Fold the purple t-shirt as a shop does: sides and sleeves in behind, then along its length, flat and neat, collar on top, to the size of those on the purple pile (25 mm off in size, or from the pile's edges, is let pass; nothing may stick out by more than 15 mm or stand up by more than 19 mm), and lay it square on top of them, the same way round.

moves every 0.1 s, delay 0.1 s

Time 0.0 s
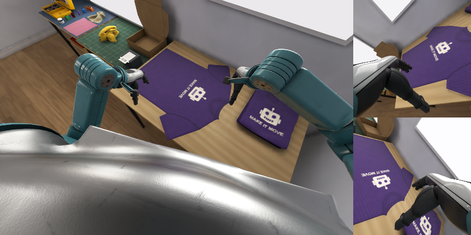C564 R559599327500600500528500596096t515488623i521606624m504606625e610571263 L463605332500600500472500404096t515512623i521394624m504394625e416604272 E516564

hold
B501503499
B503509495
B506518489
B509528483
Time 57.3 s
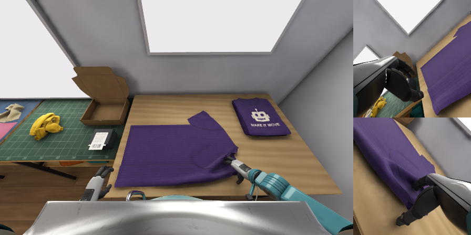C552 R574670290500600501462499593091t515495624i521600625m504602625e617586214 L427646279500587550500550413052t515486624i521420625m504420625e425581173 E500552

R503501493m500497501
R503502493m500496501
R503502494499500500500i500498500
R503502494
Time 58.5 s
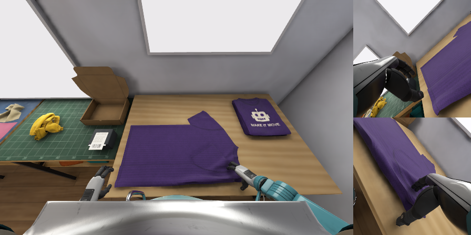C552 R577670283500600501462499593089t515494624i520599625m504599625e619582210 L427646279500587550500550413052t515486624i521420625m504420625e425581173 E500552

Ri500500501m501498501
R501502498i501500501
hold
hold
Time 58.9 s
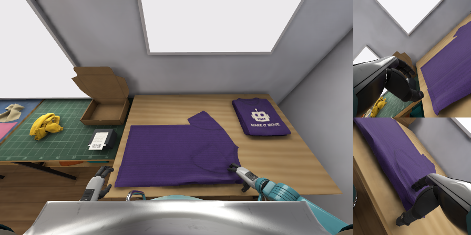C552 R578670282500600501462499593090t515494624i521599626m504599625e619581209 L427646279500587550500550413052t515486624i521420625m504420625e425581173 E500552

Ri500500499m500499501
R500501499
R500500499
R500497499i500499500m500499500
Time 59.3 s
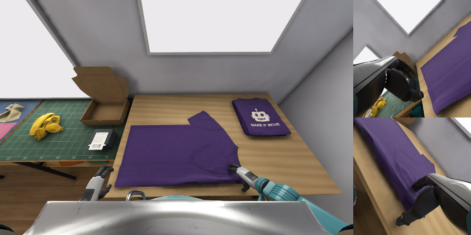C552 R578670282500600501462499593090t515494624i521599625m504599626e619581208 L427646279500587550500550413052t515486624i521420625m504420625e425581173 E500552

R500493500i500499500
R500488501t500501500m500501499
R499485501t500508501i500495501m500499500
R499486502t500502500i500498500m500499500
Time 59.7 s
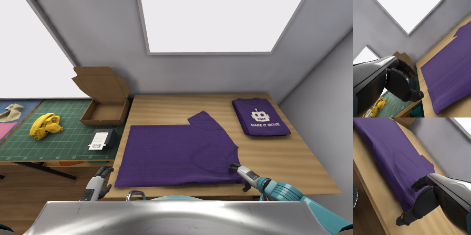C552 R578667282500600500462500593088t515495624i521598625m504599625e620580208 L427646279500587550500550413052t515486624i521420625m504420625e425581173 E500552

R498488503t500506501i500496501m500498500
R497490507t500516501i500489501m500494500
R495492512500499500500t500503500i500497500m500496500
R492494518t500504499i500494499m500492500
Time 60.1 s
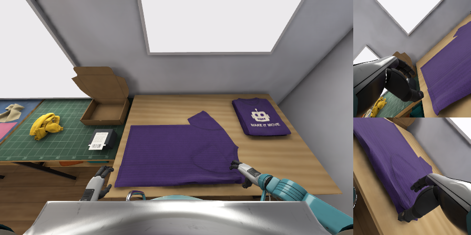C552 R577662284500600500462500593070t515507626i521589627m504595626e622577209 L427646279500587550500550413052t515486624i521420625m504420625e425581173 E500552

R490495522500499500500t500496499i500501499m500495500
R488496525500499500500t500504499i500495499m500491500
R486496527500498500500t500507500m500495500
R486497528t500510500i500491500m500491500
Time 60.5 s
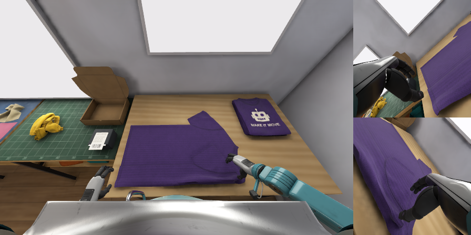C552 R572660293500600500461500592064t515508625i521586625m505586626e621582216 L427646279500587550500550413052t515486624i521420625m504420625e425581173 E500552

R487498527t500509500i500494500m500495500
R487499525500499501500t500510499i500491500m500491499
R487500523t500503500i500495500m500494500
R487503521500499500500t500503500i500491500m500491500
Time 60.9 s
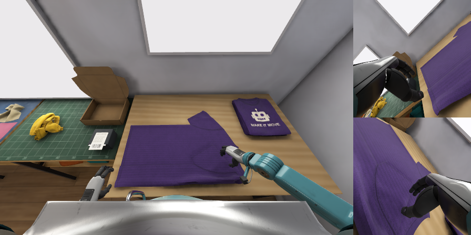C552 R567659304500600499459500591043t515519624i521577625m505577625e618588225 L427646279500587550500550413052t515486624i521420625m504420625e425581173 E500552

R487505520t500503500i500495500m500495500
R488506520501499500500t500509500i500495500m500495500
R488507518t500504500i500495500m499495500
R489508515t500504500m499495500
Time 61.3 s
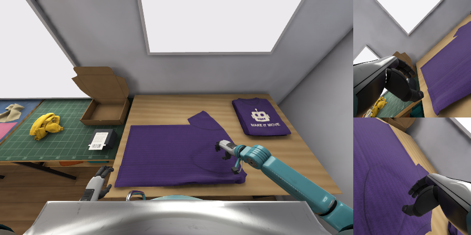C552 R562661313500600500458500591031t515524625i521570625m505570625e613595233 L427646279500587550500550413052t515486624i521420625m504420625e425581173 E500552

R491507513t500504500i500495500m500495500
R493506511t500505500i500495500m500495500
R494505509t500505500
R495504507t500511497i500493498m500496498
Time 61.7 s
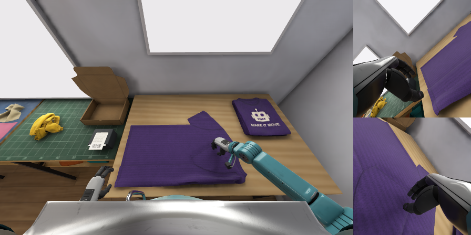C552 R558664318500600500458500591020t516529625i521564625m504564625e608599237 L427646279500587550500550413052t515486624i521420625m504420625e425581173 E500552

R497503504t500502500i500499500m500499500
R499502502t500507498i500496499m500497499
Rt501513495i500491497m500495498
Rt500497501i500502501m500501501
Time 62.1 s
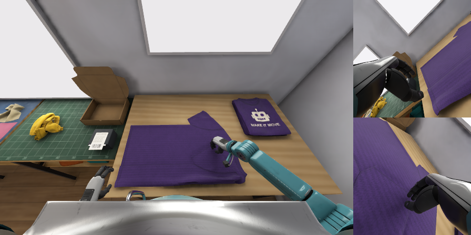C552 R557665320500600500458500591009t516536623i521559624m504561625e606600239 L427646279500587550500550413052t515486624i521420625m504420625e425581173 E500552

hold
Rt499490503
R500501499m500501500
R499504499
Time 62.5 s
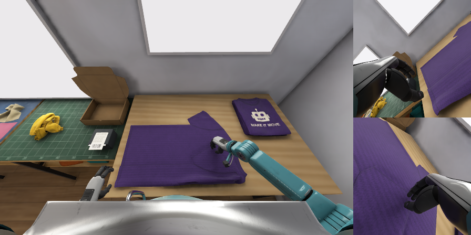C552 R557665320500600500458500591015t515532624i521562626m504562626e606600239 L427646279500587550500550413052t515486624i521420625m504420625e425581173 E500552

R499507499
R498507499
R499506499
R500505499
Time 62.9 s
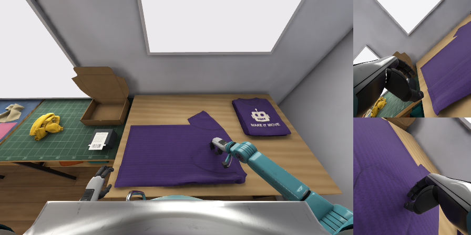C552 R556668319500600500458500591015t515532624i521562626m504562625e605601239 L427646279500587550500550413052t515486624i521420625m504420625e425581173 E500552

R500504500
R500503500
R500502501
R500502502
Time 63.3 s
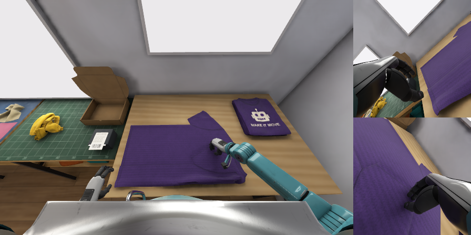C552 R556669319500600500458500591015t515532624i521562626m504562625e604601239 L427646279500587550500550413052t515486624i521420625m504420625e425581173 E500552

R499501503
R499500503
R499500503
R499500503
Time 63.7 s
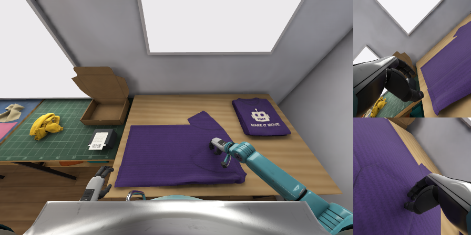C552 R556670320500600500458500591016t515531624i521562626m504562625e604602240 L427646279500587550500550413052t515486624i521420625m504420625e425581173 E500552

R499500503
R499501503i500500499
R499501503
hold
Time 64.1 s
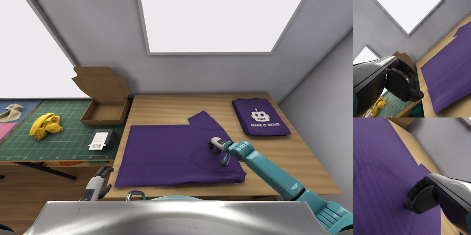C552 R556670322500600500458500591015t515531624i521562625m504562625e603602241 L427646279500587550500550413052t515486624i521420625m504420625e425581173 E500552

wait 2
R500499500i500500501
hold
R500499501
R499500502
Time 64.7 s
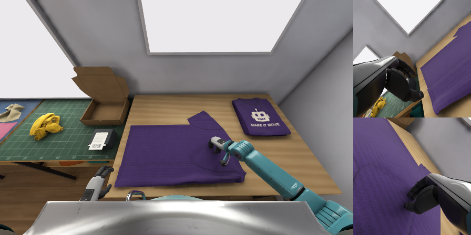C552 R556670322500600500458500591016t515531624i521562625m504562625e603602241 L427646279500587550500550413052t515486624i521420625m504420625e425581173 E500552

R499500503
R499500503
R499500503
R499500503
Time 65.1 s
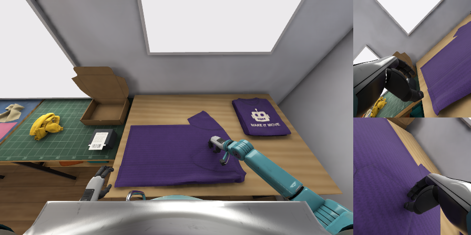C552 R555669323500600500458500591016t515531624i521562626m504562625e603602242 L427646279500587550500550413052t515486624i521420625m504420625e425581173 E500552

R499500503
R499500503
hold
hold
